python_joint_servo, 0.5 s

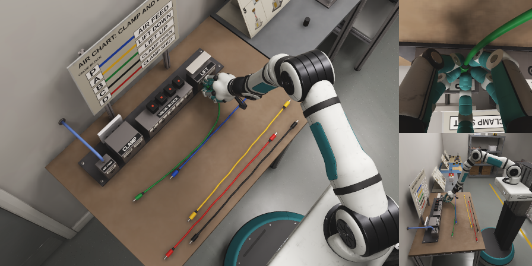R joints 26 69 90 -53 -27 -11, 704 -214 903, 68 7 -73, 53 65 55, 16, tips 0 -16 147, 16 -5 147, 9 13 147, -9 13 147, -14 -4 147. Torso joints 892. Base. Camera 240 367 2264, 25 -28 -93, -75 -66 0
arm.servo_j([0.456, 1.198, 1.572, -0.930, -0.469, -0.184])
arm.gripper.move(0.016)
arm.move_thumb(0.000, -0.016, 0.147)
arm.move_index(0.016, -0.005, 0.147)
arm.move_middle(0.009, 0.013, 0.147)
arm.move_ring(-0.009, 0.013, 0.147)
arm.move_little(-0.014, -0.004, 0.147)
torso.move(0.892)
base.move(0.000, 0.000, 0.000)

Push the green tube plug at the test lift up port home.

arm.servo_j([0.456, 1.198, 1.571, -0.931, -0.469, -0.183])
arm.gripper.move(0.000)
arm.move_thumb(0.000, -0.005, 0.141)
arm.move_index(0.000, 0.000, 0.138)
arm.move_middle(0.000, 0.000, 0.138)
arm.move_ring(0.000, 0.000, 0.138)
arm.move_little(0.001, 0.001, 0.138)
